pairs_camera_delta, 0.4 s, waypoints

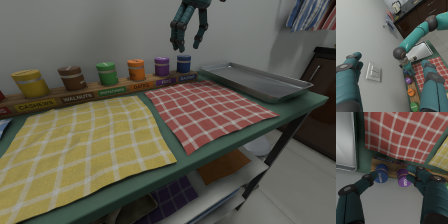R 60 -199 384, -13 77 62, -71 37 -60, 63, tips 0 -41 145, 12 40 146, -12 40 146. L -18 -441 79, 67 2 74, 27 92 -27, 126, tips 0 75 145, 12 -74 147, -12 -74 147. Base. Head -26 34. Camera 176, 0 -83 -55

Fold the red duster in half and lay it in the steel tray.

R: position x=-2 y=+22 z=-35 rotation rx=-6.3 ry=+16.5 rz=+3.0 grip=+1 thumb thumb_x=+0 thumb_y=+0 thumb_z=+0 index index_x=+0 index_y=+0 index_z=+0 middle middle_x=+0 middle_y=+0 middle_z=+0 | L: position x=+0 y=+0 z=+0 | base forward=+0 left=+0 turn_left=+0.0
